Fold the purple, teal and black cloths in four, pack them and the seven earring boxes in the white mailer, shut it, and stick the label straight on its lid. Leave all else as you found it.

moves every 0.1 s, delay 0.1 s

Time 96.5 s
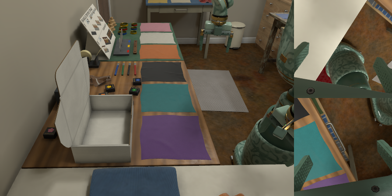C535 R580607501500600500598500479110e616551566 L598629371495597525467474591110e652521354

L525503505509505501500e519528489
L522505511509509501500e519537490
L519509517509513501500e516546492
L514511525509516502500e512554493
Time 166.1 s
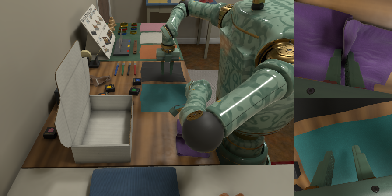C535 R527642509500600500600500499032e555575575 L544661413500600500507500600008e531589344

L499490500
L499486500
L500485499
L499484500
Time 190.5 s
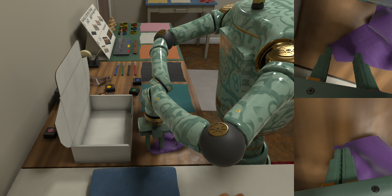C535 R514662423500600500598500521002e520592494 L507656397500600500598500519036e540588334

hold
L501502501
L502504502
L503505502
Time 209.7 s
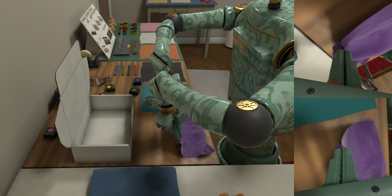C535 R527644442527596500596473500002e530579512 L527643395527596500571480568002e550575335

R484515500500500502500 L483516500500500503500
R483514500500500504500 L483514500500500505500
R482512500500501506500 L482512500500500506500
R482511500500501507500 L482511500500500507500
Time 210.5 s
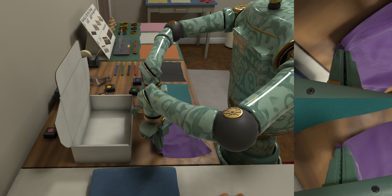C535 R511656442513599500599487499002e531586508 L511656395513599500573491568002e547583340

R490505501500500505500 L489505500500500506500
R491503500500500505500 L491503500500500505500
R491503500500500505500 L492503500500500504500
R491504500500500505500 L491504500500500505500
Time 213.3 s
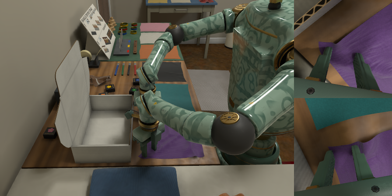C535 R502662442500600500600500499031e532590506 L502661394500600500574500567038e547588341

R502481500 L503481500
R504481501500500500503 L504480500500501500500
R509484502 L508484498500507500500
R514488502 L514488497500513500500
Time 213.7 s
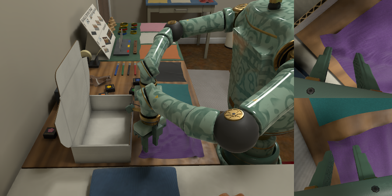C535 R503654443500600500600500499034e531586508 L503653394500600500575500566038e548584339

R517489502 L516489496500516500500
R518489502 L516489496500516500500
R517490503 L517489495500516500500
R517489503 L517489495500516499500
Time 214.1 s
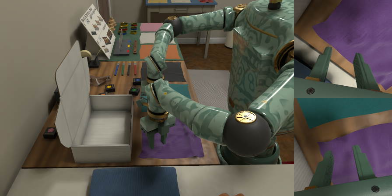C535 R510649444500600500600500499034e531582512 L510649392500600500589500546038e551582335

R517489502 L516489496500516499500
R516489502500500500503 L516490496500516500500
R517490502 L516490496500516500500
R517489502 L516489495500516499500
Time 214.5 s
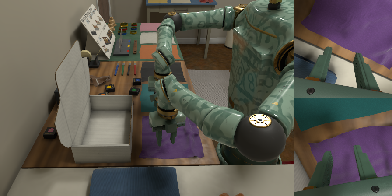C535 R517645445500600500600500499037e531578515 L517644390500600500597500523038e555580330

R517489503 L517489495500516499500
R516490503 L515490496500515500500
R510494501 L509494498500509500500
hold
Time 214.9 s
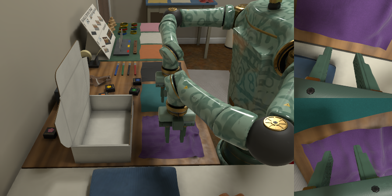C535 R524640446500600500600500499037e531574517 L524640388500600500600500500038e559578326

R500500500
hold
R501501500 L501501501
R501512499500501500500 L500511502500501500500
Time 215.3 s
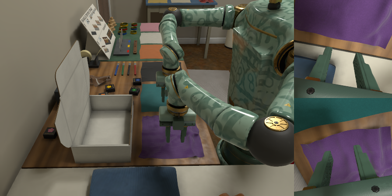C535 R524640446500600500600500499037e531574517 L524640388500600500600500499038e560578326

R501523498 L499523504
R501528498500501500500 L498529505500501500500
R501528498500502500500 L498528506500502500500
R501528499 L499527506
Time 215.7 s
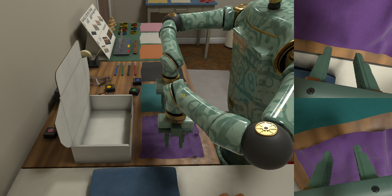C535 R525650445501600500600499498037e531579516 L523650390501600500600499498038e558583328

R501526499500501501500 L499526505500501501500
R501518499 L499518503500501501500
R501509500500501500500 L500509501
R501505500 L501504500
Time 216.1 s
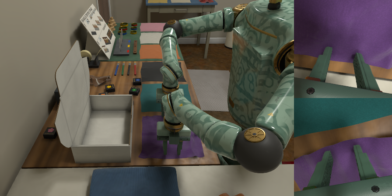C535 R525660444500600500600500496037e532587514 L522659392500600500600500496038e557589330

R501505500 L501504500
R500505500 L501505499
R500504500 L501505500
L501503500500500500497
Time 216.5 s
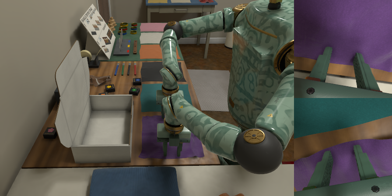C535 R525662444500600500600500495037e532588514 L522661392500600500600500496038e557590330

hold
R500504500500500500494 L500503500500500499496
hold
hold
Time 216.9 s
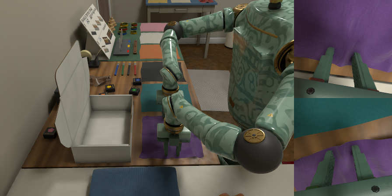C535 R525662444500600500600500495031e532588514 L522661392500600500600500496031e557590331

hold
R500503500500500500497 L501503500500500500496
hold
hold
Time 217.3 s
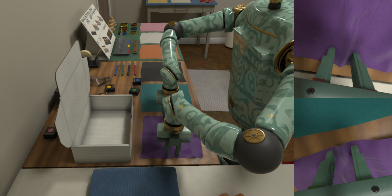C535 R525662444501600500600499495028e532588514 L522661392499600500600501496027e557590331

hold
R500504501500500500495 L501503500500500499496
hold
hold
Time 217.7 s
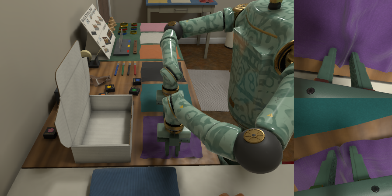C535 R525662444500600500600500495023e532588514 L522661392500600500600500496024e557590331

hold
R499503501500500500496 L501503499501500499495
hold
hold
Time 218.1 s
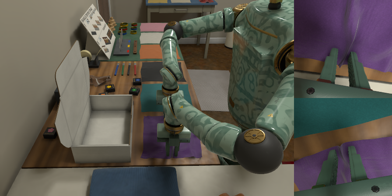C535 R525662444501600500600499495019e532588514 L522661392500600500600500496019e557590330

hold
R500504501501500500496 L501503500500500500497
L501503500500500500497
hold
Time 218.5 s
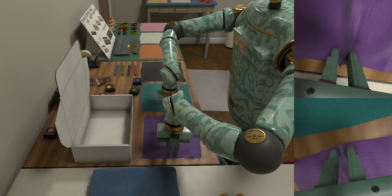C535 R525662444500600500600500495016e532588514 L522661392499600500600501495016e557590330

hold
R500503500500500500495 L501503500500500499495
hold
hold
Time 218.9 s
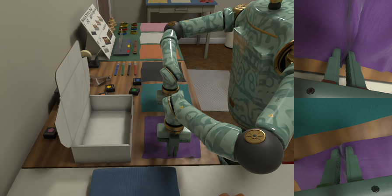C535 R525662444500600500600500495011e532588514 L522661392500600500600500495011e557590330

hold
R500504501500500500497 L500503499500499500497
R500504501500500500506
L501503500500500499500
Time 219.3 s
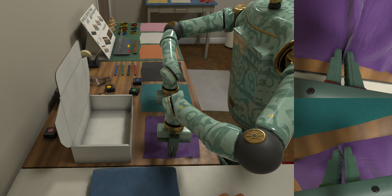C535 R525662444500600500600500495007e532588514 L522661392499600500600501496007e557590330

hold
R500503501500500500497 L501503499500500500497
hold
R500504500500500500505 L500503500500500499505
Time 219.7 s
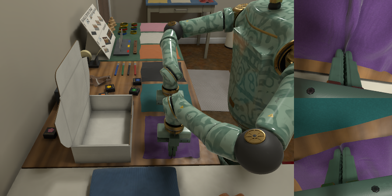C535 R525662444500600500600500495002e532588514 L523661392499600500600501496002e557590330

hold
R500504501500499500495 L500503500500500500495
hold
hold
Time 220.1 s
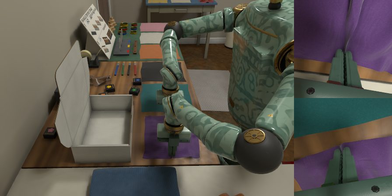C535 R525662444500600499600500496002e532588514 L522661392500600500600500496002e557590331

hold
hold
hold
hold
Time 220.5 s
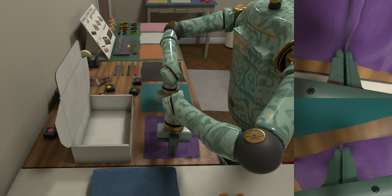C535 R525662444500600499600500496002e532588514 L522661392500600500600500496002e557590331

hold
R500497501 L501497500
R499491501 L501491500
R499486500 L500485500
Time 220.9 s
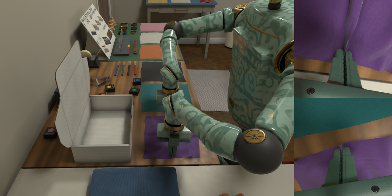C535 R525661444500600500600500496002e532588514 L522660392500600500600500496002e557590330

R501484500 L500484500
R500485500 L500485500
R499485500 L500485500
R500483500 L500483500
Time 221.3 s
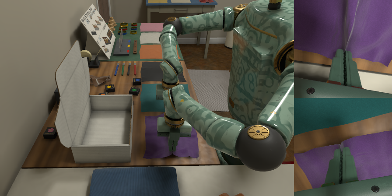C535 R524655444500600500600500496002e531584515 L522654392500600500600500496002e557587329

R500481500 L501482500
R499481500 L500481500
R499481500 L500481500
R500482500 L500481500
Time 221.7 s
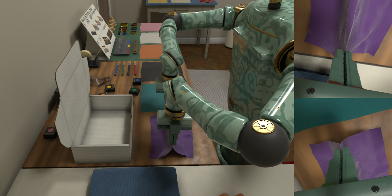C535 R524646444500600500600500496002e531578515 L522646392500600500600500496002e557582329

R500481500 L501481500
R499481500 L501481500
R500482500 L500482501
R500481500 L500481500
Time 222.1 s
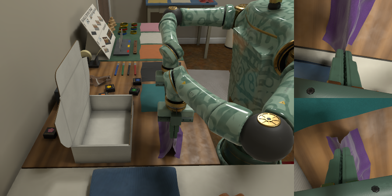C535 R524638444500600500600500496002e530572516 L522637392500600500600500496002e557578328

R499483500 L501483500
R500489500 L500490500
L500496500
hold
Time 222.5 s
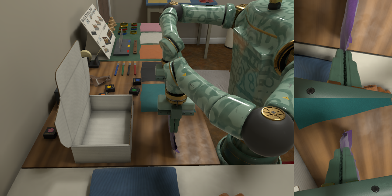C535 R523632444500600500600500496002e530567516 L522632392500600500600500495002e557574328

R500500500
hold
hold
hold
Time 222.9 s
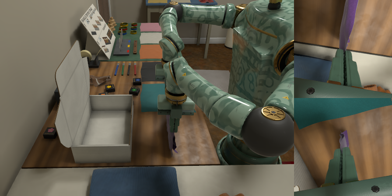C535 R523632444500600500600500496002e530567516 L522631392500600500600500495002e557574328

hold
hold
hold
hold
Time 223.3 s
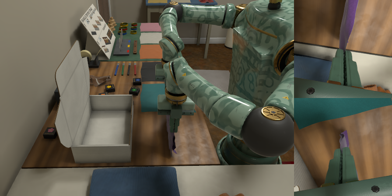C535 R523632444500600500600500496002e530567516 L522631392500600500600500495002e557574328

hold
hold
hold
hold
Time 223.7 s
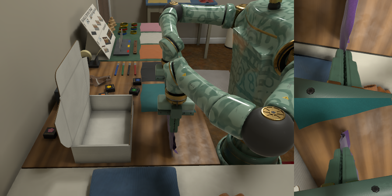C535 R523632444500600500600500496002e530567516 L522631392500600500600500495002e557574328

hold
hold
R507498500 L508498500500499500500
R514496500500499500500 L515496500500498500500
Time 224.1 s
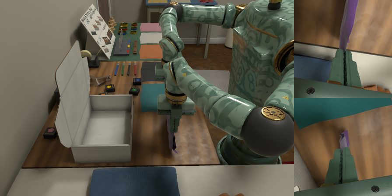C535 R524632444500600500600500496002e530567516 L523631392500600500600500496002e557574328

R518495500500497500500 L519495500500497500500
R518496500 L518496501
R515498500 L515498500500499499500
R512500500 L513500500
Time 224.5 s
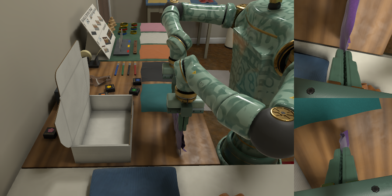C535 R530631444500600500600500499002e531565516 L529630392499600500600501499002e559573326

R511501500 L512501500
R511501500 L511501500
R512501500500499500500e499503499 L511501500
R510502500 L510502500
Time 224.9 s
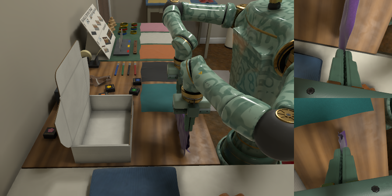C535 R536631444500600500600500499002e531565516 L535630391500600500600500499002e561573324

R504505500500500499500 L504505500500500499500
R497507500500500498500 L497508501500500498500
R494510501500500497500 L494509501500500497500
R493510501 L493509500500500498500
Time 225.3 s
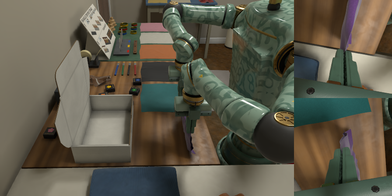C535 R536634444502600500600498499002e530567516 L536633392502600500600498499002e561574324

R492510500500500497500 L492510500500500498500
R490511500500500496500 L490511500500500497500
R488512500500500496500 L488512500500500496500
R487512501500500496500 L488512500500500496500
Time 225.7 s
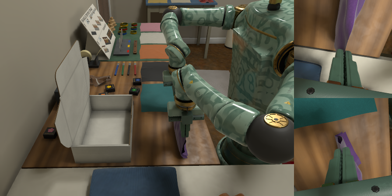C535 R532639444508600500600492499002e530572516 L532638392507600500600493499002e559577326

R488513501500500496500 L488513500500500496500
R487514500500500496500 L487514500500500495500
R486515500500500496500 L486514500500500495500
R486515500500500495500 L485515500500500496500
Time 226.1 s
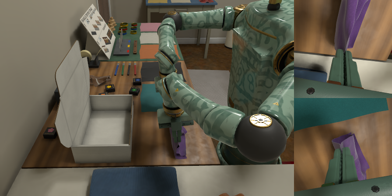C535 R526645444514599500599486499002e530578515 L526644392515599500599485499002e555580330

R486514500500500495500 L486515500500500496500
R486515500500500496500 L486515500500500495500
R486516501500500496500 L486515500500500495500
R486515501500500495500 L486515500499500496500
